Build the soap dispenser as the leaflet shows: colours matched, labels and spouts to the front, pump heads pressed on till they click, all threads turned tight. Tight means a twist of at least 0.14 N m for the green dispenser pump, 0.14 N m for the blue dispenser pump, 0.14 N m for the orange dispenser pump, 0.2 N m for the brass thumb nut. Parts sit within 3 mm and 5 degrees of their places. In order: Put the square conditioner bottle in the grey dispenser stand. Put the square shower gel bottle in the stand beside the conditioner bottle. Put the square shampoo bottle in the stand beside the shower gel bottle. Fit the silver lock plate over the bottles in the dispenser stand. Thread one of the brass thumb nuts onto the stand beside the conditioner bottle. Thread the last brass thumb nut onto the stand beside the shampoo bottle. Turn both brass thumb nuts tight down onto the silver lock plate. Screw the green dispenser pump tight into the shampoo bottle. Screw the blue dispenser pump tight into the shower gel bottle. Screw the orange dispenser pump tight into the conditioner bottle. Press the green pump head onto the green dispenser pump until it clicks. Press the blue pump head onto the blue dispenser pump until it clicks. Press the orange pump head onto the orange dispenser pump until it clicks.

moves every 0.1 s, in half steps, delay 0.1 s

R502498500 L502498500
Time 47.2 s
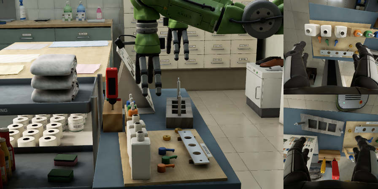C515 R531563634500600500514500401126t518426647i518574647m482574647r482426647e601528616 L503570537500600500486500599126t518574647i518426647m482426647r482574647e578523524

B500496497
B501487489
B501474479
R501502508 L501498508 B501462469
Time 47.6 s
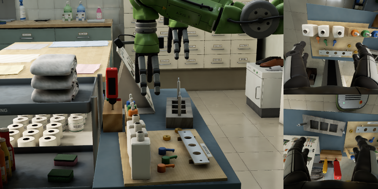C515 R532563638500600501512501401126t518426647i518574647m482574647r482426647e601528619 L502570542500600501488499599126t518574647i518426647m482426647r482574647e577523527

B500452462
B501447458
B501447458
B501451460
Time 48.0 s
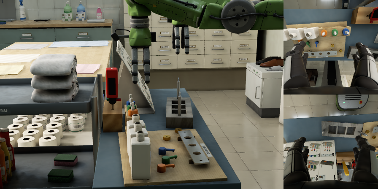C515 R538564672500600500500500400126t518426647i518574647m482574647r482426647e605528641 L497570580500600500499500600126t518574647i518426647m482426647r482574647e570523553

B500458466
B500469474
B500482485
hold
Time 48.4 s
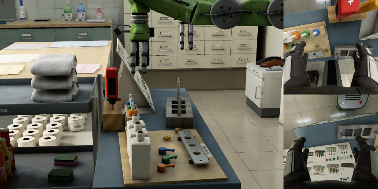C515 R547564698500600499491499400126t518426647i518574647m482574647r482426647e610528662 L498570610500600499508501600126t518574647i518426647m482426647r482574647e567523577

hold
hold
hold
hold
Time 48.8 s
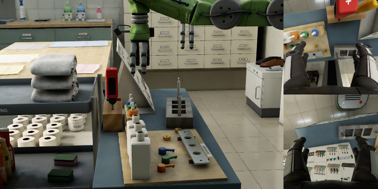C515 R546563697500600500491500400126t518426647i518574647m482574647r482426647e611528664 L497570609500600500508500600126t518574647i518426647m482426647r482574647e567523580

hold
hold
hold
hold
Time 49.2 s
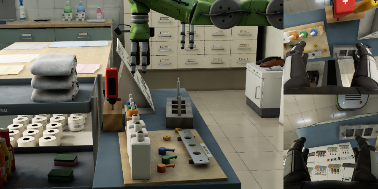C515 R547564698500600500491500400126t518426647i518574647m482574647r482426647e611528664 L498570611500600500508500600126t518574647i518426647m482426647r482574647e567523580

hold
R500516515t500502500i500499500m500499500r500501500 L501508467500480500500t500498500i500502500m500502500r500498500
R498538540t500507500i500493500m500493500r500507500 L501516436500458500500t500493500i500507500m500507500r500493500
R494558563t500512500i500488500m500488500r500512500 L502528403500438500500t500488500i500512500m500512500r500488500
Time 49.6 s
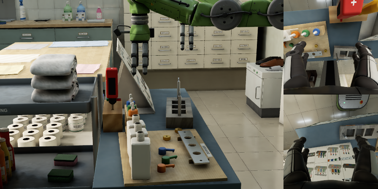C515 R546566700500600500491500400126t518428647i518573647m482573647r482427647e610529665 L497571606500600500499500600126t518572647i518428647m482428647r482572647e567524579

R493570575t500511500i500489500m500489500r500511500e479530528 L501532384500426500500t500489500i500511500m500511500r500489500
R492574577t500508499i500490499m500490499r500510499e478524531 L500536372500420500500t500492500i500511500m500511500r500489500e506522469
R492570573t500505500i500489500m500489500r500511500 L498536368500418500500t500494500i500511500m500511500r500489500
R495554559t500505500i500489500m500489500r500511500 L501536369500418500500t500495500i500511500m500511500r500489500
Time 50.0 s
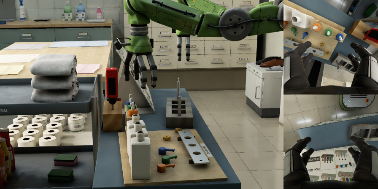C515 R544581716501600499491499400101t518441647i518558647m482558647r482442647e605536671 L497578582500600500447500585101t518559647i518442647m482442647r482558647e571531568

R498536542t500506500i500488500m500488500r500512500 L502536371498418501500t500494500i500511500m500511500r500489500
R500518522t500507500i500489500m500489500r500511500 L502536371498418501500t500493500i500504500m500504500r500496500
R501504506t500508500i500488500m500488500r500512500 L502536371498418501500t500492500i500504500m500504500r500496500
Rt500509500i500488500m500488500r500512500 L501534374500420500500t500492500i500503500m500503500r500497500
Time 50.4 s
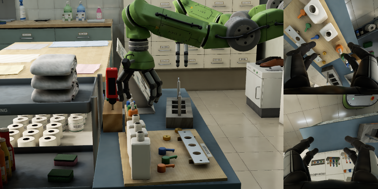C515 R544588724500600499491499400079t518449647i518544647m482544647r482456647e602539676 L497586554500600501408500540082t518551647i518453647m482453647r482547647e573537558

Rt500509500i500488500m500488500r500512500 L499532381500426500500t500497500i500512499m500512499r500488499
Rt500509500i500488500m500488500r500512500 L499526405498440501500t500502500i500501500m500501500r500499500
R502500499t500510500i500489500m500489500r500511500 L500518435498458501500t500498500i500499500m500499500r500501500
Rt500512500i500494500m500494500r500506500 L501506467498478501500
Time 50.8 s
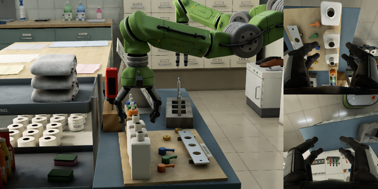C515 R544588723500600500491500400053t518461647i518529647m482529647r482471647e603540676 L496593532500600501400500491073t518547647i518459647m482459647r482541647e571540549

Rt500512500i500496500m500496500r500504500 L502500490
Rt500505500 L503498501
Rt500506498i500487496m500487496r500513496
Rt500503500i500499500m500499500r500501500
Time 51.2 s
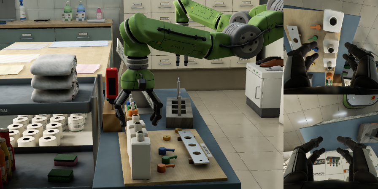C515 R544588723500600500491500400035t518472647i518523647m482523647r482477647e603540676 L496593529500600500401500485071t518544647i518457647m482457647r482543647e571540547

Rt500504499i500496499m500496499r500504499
Rt500510498i500490497m500490497r500510497
Rt500501501i500504501m500504501r500496501
Ri500507502m500507502r500493502
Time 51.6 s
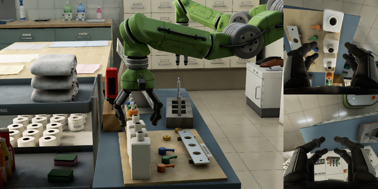C515 R544588723500600500491500400017t518481645i518514644m482514644r482486644e603540676 L496593529500600500401500485071t518544647i518457647m482457647r482544647e571540547

hold
Rt500499500
hold
R504498498
L504498500
hold
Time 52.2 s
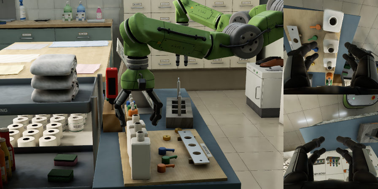C515 R544588723500600500491500400030t518477647i518523647m482523647r482477647e603540676 L496593529500600500401500486071t518544647i518457647m482457647r482544647e571540547

R503498501
hold
hold
L501516502
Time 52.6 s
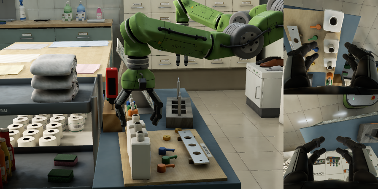C515 R544588723500600500491500400030t518477647i518523647m482523647r482477647e603540676 L496593530500600500401500486071t518544647i518457647m482457647r482544647e571540547

L500532504500502500500
L500540504500504500500
L500540500
L502538499
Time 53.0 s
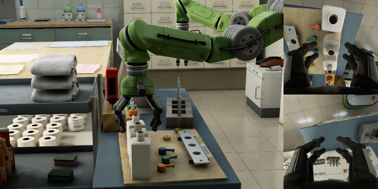C515 R544588723500600500491500400030t518477647i518523647m482523647r482477647e603540676 L496599530500600500401500487071t518544647i518457647m482457647r482544647e571542547

L504532498
L502516499
L502504499
hold
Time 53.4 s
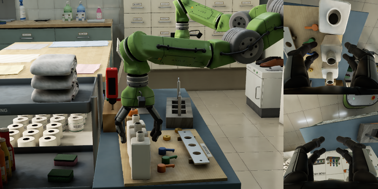C515 R544588723500600500491500400030t518477647i518523647m482523647r482477647e603540676 L496606530500600500401500487071t518544647i518457647m482457647r482544647e572544547

hold
Lt500495500i500506500m500506500r500494500
Lt500489500i500511500m500511500r500489500
Lt500488500i500512500m500512500r500488500
Lt500489500i500512500m500512500r500488500
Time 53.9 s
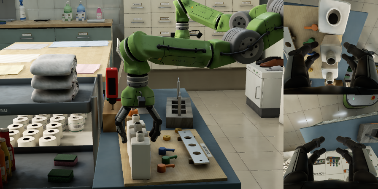C515 R544588723500600500491500400030t518477647i518523647m482523647r482477647e603540676 L496606530500600500401500487061t518538647i518461647m482461647r482539647e572544547

Lt500492498i500511498m500511498r500489498
Lt500483494i500526492m500525492r500475492
Lt500473490i500539484m500538484r500462484
Lm500538484r500462484
L502482499
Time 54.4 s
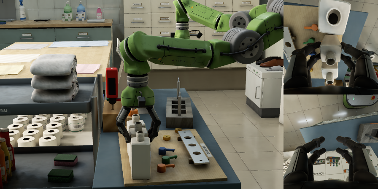C515 R544588723500600500491500400030t518477647i518523647m482523647r482477647e603540676 L496606530500600500401500487046t518530646i518469646m482469646r482531646e572544547

L503454501m500537485r500463485
L503428501
L503414503
L501406508
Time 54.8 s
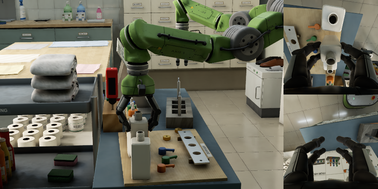C515 R544588723500600500491500400030t518477647i518523647m482523647r482477647e603540676 L496595530499600500401499487046t518530646i518469646m482469646r482531646e572542547

L502406514
L501408523
L501410534499502498500
L502414556
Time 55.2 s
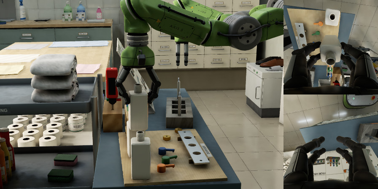C515 R544588723500600500491500400030t518477647i518523647m482523647r482477647e603540676 L496576534499600500401499487046t518530646i518469646m482469646r482531646e570534548

L502424582501504497500
L502442606501504497500
L505470624501506497500t500475491i500537485r500464486
L512494630500506500500
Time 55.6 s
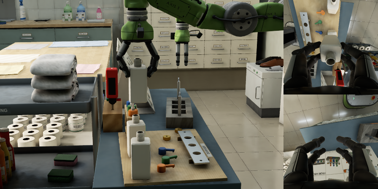C515 R544588723500600500491500400030t518477647i518523647m482523647r482477647e603540676 L496562552500600500401500490046t518530646i518469646m482469646r482531646e569525555

L518506629500506500500
L528514627502504499500
L535520624502504499500
L542526619502506499500
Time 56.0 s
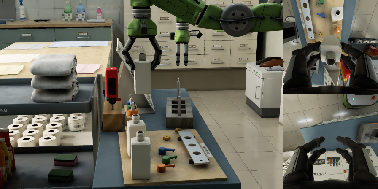C515 R544588724500600500491500400030t518477647i518523647m482523647r482477647e603540676 L500564580500600499400500493046t518530646i518469646m482469646r482531646e571527566

L546528617
L549532616502504499500
L551534615502506499500
L550534613503506501500
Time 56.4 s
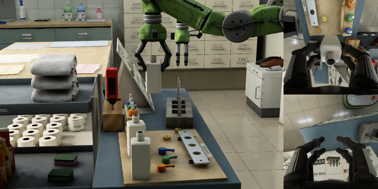C515 R544588724500600500491500400030t518477647i518523647m482523647r482477647e603540676 L510571605500600499400500497046t518530646i518469646m482469646r482531646e576533575

L550534613503504501500
L552536613502504499500
L552534613502506499500
L552534613503506501500
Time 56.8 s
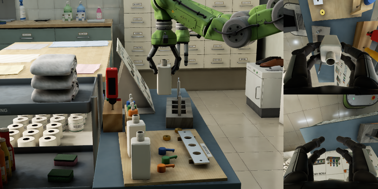C515 R544588724500600500491500400030t518477647i518523647m482523647r482477647e603540676 L520579630500600499400500501046t518530646i518469646m482469646r482531646e579539585

L553534614503504501500
L551534611503504501500
L550534607503504501500
L541534587503504501500
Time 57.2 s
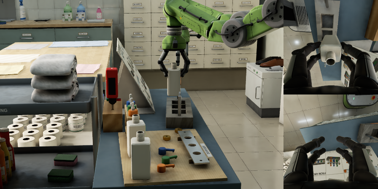C515 R544588724500600500491500400030t518477647i518523647m482523647r482477647e603540676 L531586654500600499400500504046t518530646i518469646m482469646r482531646e581540597

L526536556
L513530525
L505514507
hold
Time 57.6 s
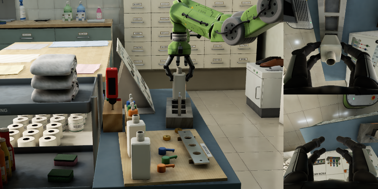C515 R544588724500600500491500400030t518477647i518523647m482523647r482477647e603540675 L536593665500600499400500506046t518530646i518469646m482469646r482531646e582540604

hold
hold
hold
hold
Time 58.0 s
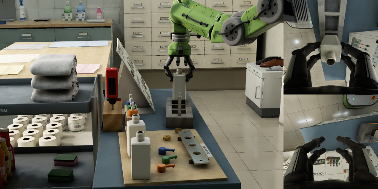C515 R544588724500600500491500400030t518477647i518523647m482523647r482477647e603540675 L536593665500600500400500506046t518530646i518469646m482469646r482531646e583540604

hold
hold
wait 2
L500498496500502500500
hold
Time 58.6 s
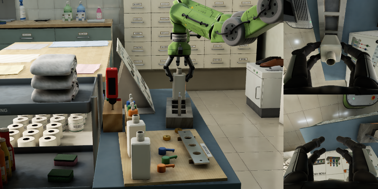C515 R544588724500600500491500400030t518477647i518523647m482523647r482477647e603540675 L536593665500600500400500506046t518530646i518469646m482469646r482531646e583540604

hold
L503498497
hold
L503500497
L500514496
L500528496
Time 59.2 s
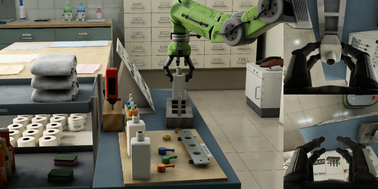C515 R544588724500600500491500400030t518477647i518523647m482523647r482477647e603540675 L536594665500600500400500506046t518530646i518469646m482469646r482531646e583540604

L500534496
L501532497
L501530497
L501526497
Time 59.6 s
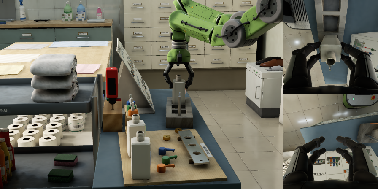C515 R544588724500600500491500400030t518477647i518523647m482523647r482477647e603540675 L535601664500600499400500507046t518530646i518469646m482469646r482531646e583542603

R503498497 L503516497
hold
hold
hold
Lt500487497i500520495m500520495r500480495
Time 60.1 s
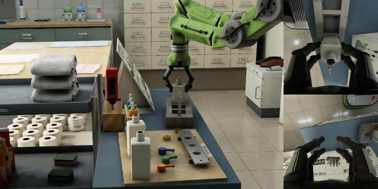C515 R544588723500600500491500400030t518477647i518523647m482523647r482477647e603540675 L535604664500600500400500507046t518531646i518468646m482469646r482531646e583542603

Lt500499500i500501500m500501500r500499500
Lt500501500i500499500m500499500r500501500
Lt500501500i500499500m500499500r500501500
Lt500502500i500499500m500499500r500501500
Lt500502500i500498500m500498500r500502500
Lt500508500i500492500m500491500r500509500
Lt500510500i500490500m500490500r500511500
Lr500508500
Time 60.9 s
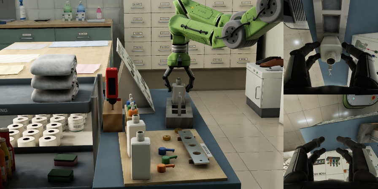C515 R544588723500600500491500400030t518477647i518523647m482523647r482477647e603540675 L535604664500600500400500506060t518538646i518462647m482462647r482538646e583542603

hold
hold
hold
L501484497
L501458497
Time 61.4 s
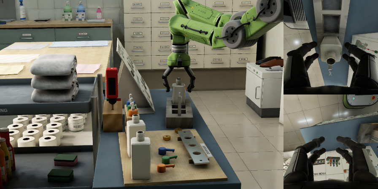C515 R544588723500600500491500400030t518477647i518523647m482523647r482477647e603540675 L535604664500600500400500506072t518544646i518456647m482456646r482543646e583542603

L497446477500498500500
L488454440
L480468406
L476478386500498500500
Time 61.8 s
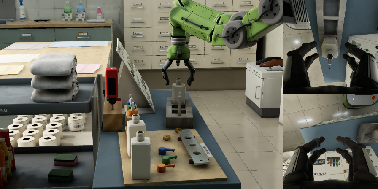C515 R544588724500600500491500400030t518477647i518523647m482523647r482477647e603540675 L534595659500600500400500506072t518544646i518456647m482456646r482544646e583543600

L474486378
L471488375497498499500
L472488377497498499500
L472488377497496499500
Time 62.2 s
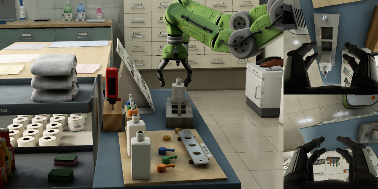C515 R544588723500600500491500400030t518477647i518523647m482523647r482477647e603540675 L528591635499600501400499504072t518544646i518456647m482456646r482544646e585548586

L473488377
L471488375497498499500
L473488375497498499500
L473488375
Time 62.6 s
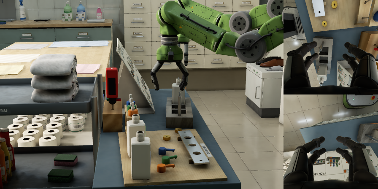C515 R544588724500600500491500400030t518477647i518523647m482523647r482477647e603540676 L522589610500600501400500502072t518544646i518456647m482456646r482544646e587549574

L473488377498498501500
L472490377498498501500
L471492375497498499500
L471494375497496499500
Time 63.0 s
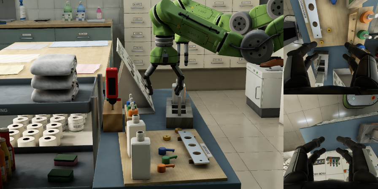C515 R544588723500600500491500400030t518477647i518523647m482523647r482477647e603540676 L516586585500600501400500501072t518544646i518456647m482456646r482544646e587547566

L473496377
L473500377498498501500
L472504377498498501500
L472510377498498501500
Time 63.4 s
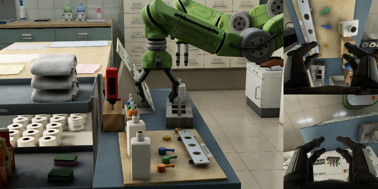C515 R544588723500600500491500400030t518477647i518523647m482523647r482477647e603540676 L510586559500600501400500499072t518544646i518456647m482456646r482544646e584545558

L472514379498498501500
L474516378498498501500
L474518383498498501500
L476520386499496503500
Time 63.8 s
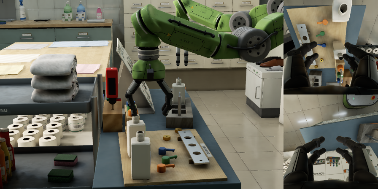C515 R544588723500600500491500400030t518477647i518523647m482523647r482477647e603540676 L504589534501600501400501497072t518544646i518456647m482456646r482544646e577543549

L478518403
L485514428
L493508457
L498502481
